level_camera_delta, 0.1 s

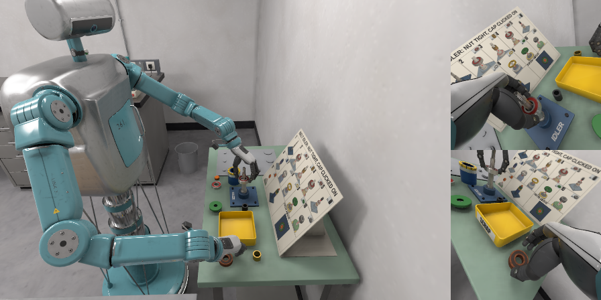R -16 698 477, -11 96 24, 92 0 40, 54, tips 15 12 125, 21 81 126, 4 81 126. L 61 622 777, -7 98 -17, -92 0 38, 40, tips 15 -18 124, 22 -73 125, 3 -73 125. Base. Camera 1552, -1 53 85, 100 3 0

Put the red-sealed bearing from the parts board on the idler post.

R509473501500500500506t500498500i500503500m500504500 L500515500497500500485t502483496i499512498m500506498 B500500500
